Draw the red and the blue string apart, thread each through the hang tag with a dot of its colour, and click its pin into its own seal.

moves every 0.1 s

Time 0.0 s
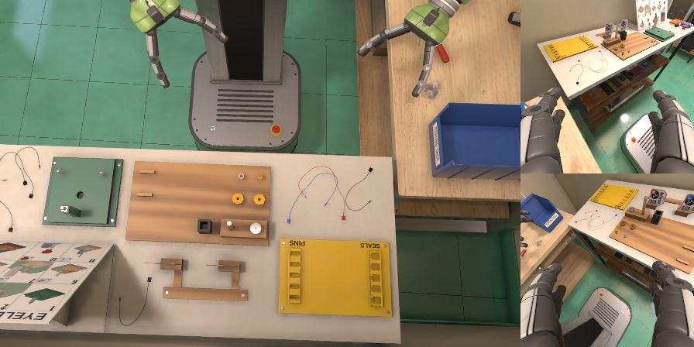C575 R462695363551573455420521445126t518426647i518574647m482574647r482426647e439667466 L569712364444556439425497566126t518574647i518426647m482426647r482574647e530659415

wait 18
Lt500499500i500501500m500501500r500499500
R502499498498497502500t500506500i500494500m500494500r500506500 L499499498499502497500t500494500i500506500m500506500r500494500
R505499496496494504500t500512500i500489500m500489500r500511500 L499497495497504494500t500488500i500512500m500512500r500488500
R508498494493492505500t500511500i500489500m500489500r500511500 L498495492495506491500t500489500i500511500m500511500r500489500
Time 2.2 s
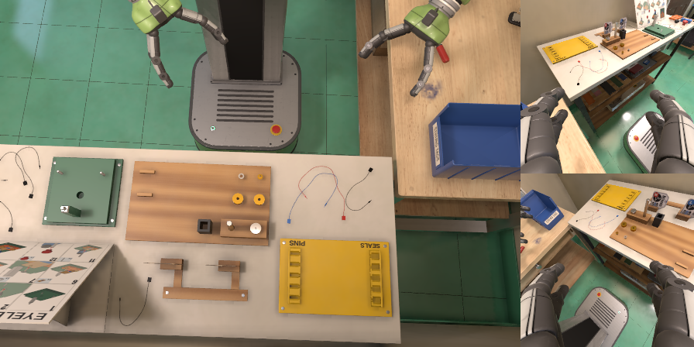C575 R463695362551574455422517440119t518433647i518567647m482567647r482433647e437668465 L569712363445557439427502568118t518567647i518433647m482433647r482567647e530660415

R509497492492489507500t500509499i500490499m500490499r500510499 L498495491494507488500t500491500i500511500m500511500r500489500
R510497492491488508500t500506500i500489500m500489500r500511500 L498494490493508486500t500494500i500511500m500511500r500489500
R512497491490487509500t500505500i500489500m500489500r500511500 L498494488492509486500t500495500i500511500m500511500r500489500
R512497491490487509500t500505500i500488500m500488500r500512500 L499493488492509486500t500495500i500511500m500511500r500489500
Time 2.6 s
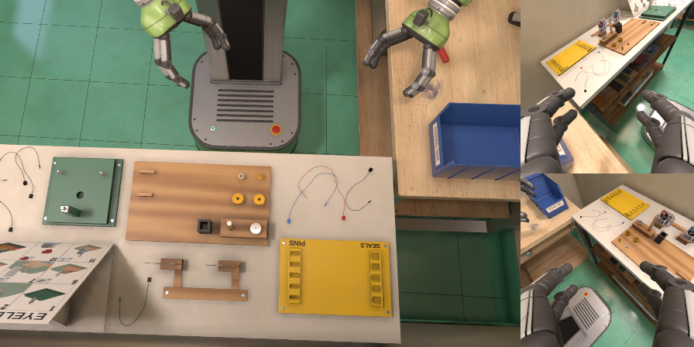C575 R467694359550574454432499426095t518443647i518553647m482553647r482447647e429671460 L568710358449561439438523575093t518557647i518447647m482447647r482553647e527661416

R512497491490487508500t500507500i500489497m500489497r500511497 L499494489492509486500t500493500i500511497m500511497r500489497
R512497492490487508500t500508500i500489492m500489492r500511492 L498494489492510486500t500492499i500511492m500511492r500489492
R512497492490487509500t500508500i500487486m500487486r500513486 L499493489492509486500t500492500i500512487m500512487r500488487
R512497491490487509500t500509497i500488487m500488487r500512487 L499493489493509486500t500491496i500512487m500512487r500488487
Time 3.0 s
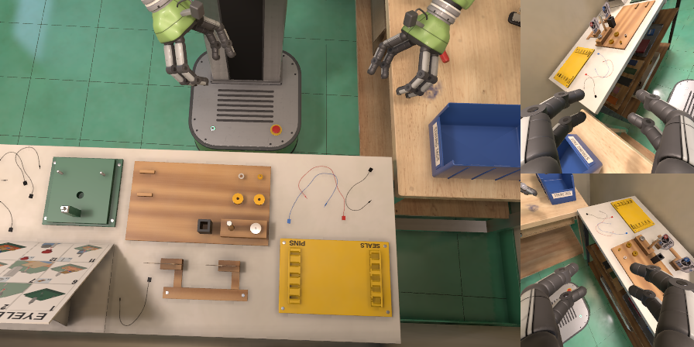C575 R473693355549573453449480416069t518452647i518537639m482537639r482463639e424675454 L568707353453564439456543579069t518547646i518463639m482463639r482537639e524664417

R512497491490487508500t500509493i500489492m500489492r500511492 L498494489493509486500t500491493i500511492m500511492r500489492
R512497492490487508500t500509490i500490497m500490497r500510497 L498494489492509486500t500491489i500510496m500510496r500490496
R512497492490487509500t500511487i500490499m500490499r500510499 L498494489492509485500t500489488i500509499m500509499r500491499
R512497491491486509500t500511491i500488500m500488500r500512500 L498494489492509485500t500490491i500512499m500512499r500488499
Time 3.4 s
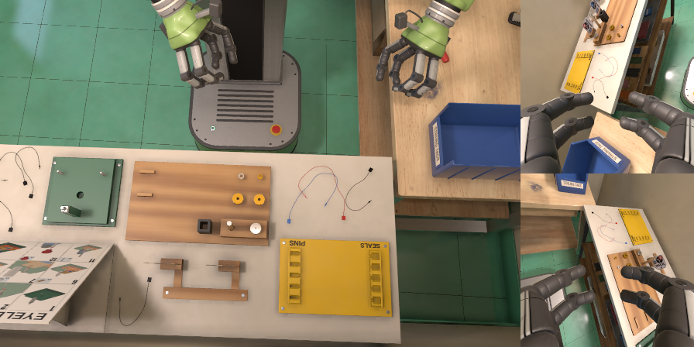C575 R478692351548573452471461413042t518466636i518524631m482524631r482476631e422677446 L567705348459566437478560577042t518534635i518476631m482476631r482524631e523666419

R512497491491487509500t500508495i500489500m500489500r500511500 L498494490492509486500t500492496i500512500m500512500r500488500
R512497491490487509500t500506499i500495500m500495500r500505500 L498494490492509486500t500494499i500507500m500507500r500493500
R512496492490487509500t500505500i500496500m500496500r500504500 L498494489493509486500t500495500i500505500m500505500r500495500
R512496492491487509500t500507500 L499494489493509486500t500493500i500503500m500503500r500497500
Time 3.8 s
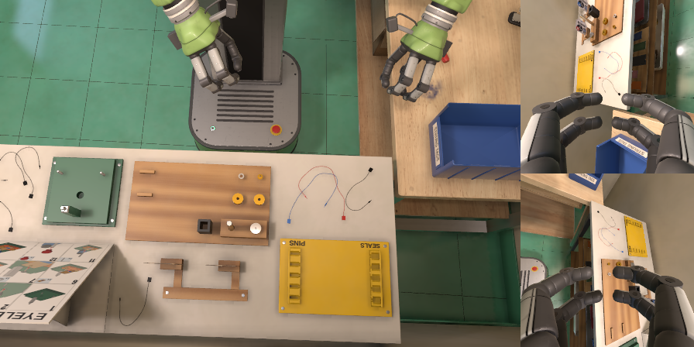C575 R482691347548573451492448415025t518475631i518515631m482515631r482485631e423680439 L566702344464567435500570572023t518525631i518486631m482486631r482514631e521668420

R512497492491487509500t500507500 L499493489493509486500t500489500
R512497491490487509500t500507500 L498493489494510486500t500497499i500503499m500503499r500497499
R512497491490487509500t500506500 L498494490496511485500t500493495i500512493m500512493r500488493
R512497492491487509500t500501499i500499499m500499499r500501499 L498494489497511485500t500496500i500501500m500501500r500499500
